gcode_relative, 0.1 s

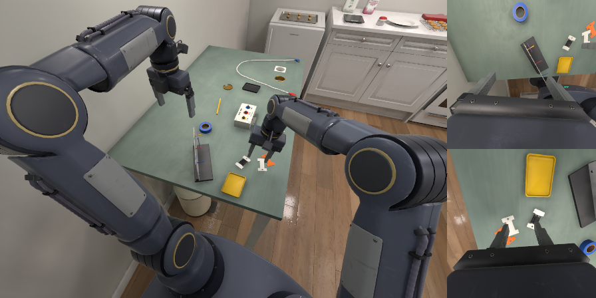R 459 121 74, -11 14 -98, -22 96 16, 54. L 377 394 254, 0 0 -100, 0 -100 0, 110. Camera 39 38 620, 55 30 -78, 48 -88 0

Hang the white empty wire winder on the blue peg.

T1 G91 G1 X-0.1 Y-7.1 Z-2.9 A-1.8 B-1.7 C2.6 S54.0
